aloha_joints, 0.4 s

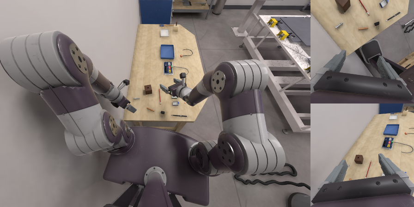R joints -17 3 52 111 -30 -49 -169, 452 19 286, 65 59 -48, 65 -76 -4, 94. L joints 28 -10 30 139 41 25 81, 264 229 263, 16 -22 -96, -56 -82 10, 94. Torso joints 801. Camera 3 13 857, 45 9 -89, 20 -98 0
[0.489, -0.166, 0.517, 2.422, 0.709, 0.429, 1.410, 1.00, -0.296, 0.051, 0.901, 1.941, -0.521, -0.855, -2.953, 1.00, 0.801]

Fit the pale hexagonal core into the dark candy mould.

[0.492, -0.172, 0.493, 2.433, 0.682, 0.444, 1.437, 1.00, -0.297, 0.038, 0.892, 1.950, -0.525, -0.844, -2.945, 1.00, 0.755]
